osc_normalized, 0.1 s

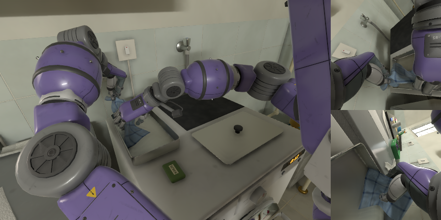R 634 168 61, 58 0 -82, 8 100 5, 35, tips 15 21 124, 21 71 126, 4 72 125, -13 72 122. L 712 186 149, 27 14 -95, -47 88 0, 0, tips 14 -38 126, 21 -50 126, 4 -48 126, -12 -47 122. Base. Camera 161 283 376, 77 -42 -49, -50 -86 -5

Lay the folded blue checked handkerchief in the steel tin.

[-0.023, 0.004, -0.031, 0.000, 0.000, 0.000, 0.46, 0.000, 0.000, 0.000, 0.000, 0.000, 0.000, 0.000, 0.000, 0.000, 0.000, 0.000, 0.000, 0.000, 0.000, 0.000, 0.000, 0.000, 0.000, 1.00, 0.000, 0.000, 0.000, 0.000, 0.000, 0.000, 0.000, 0.000, 0.000, 0.000, 0.000, 0.000, 0.000, 0.000, 0.000]
